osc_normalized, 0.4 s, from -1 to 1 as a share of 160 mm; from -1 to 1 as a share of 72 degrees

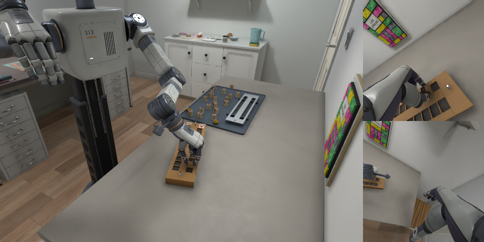R 469 -328 1261, 0 0 -100, 100 0 0, 96, tips 15 -12 123, 21 106 124, 4 106 125, -13 107 122, -28 104 102. L 646 -9 908, 0 0 -100, -86 -51 0, 7, tips 15 -31 125, 15 -61 126, 7 -45 63, -10 -43 56, -22 -41 51. Base. Camera 1046 -487 1434, -59 63 -50, 73 69 1

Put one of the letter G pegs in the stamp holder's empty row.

[0.000, 0.000, 0.000, 0.000, 0.000, 0.000, -1.00, 0.000, 0.000, 0.000, 0.000, 0.000, 0.000, 0.000, 0.000, 0.000, 0.000, 0.000, 0.000, 0.000, 0.000, 0.000, 0.000, 0.000, 0.000, 0.000, 0.000, 0.000, 0.64, -0.001, 0.059, 0.004, -0.004, -0.058, 0.003, 0.000, 0.016, 0.029, 0.003, 0.006, 0.023, -0.003, 0.003, 0.019, 0.000, 0.000, 0.000]
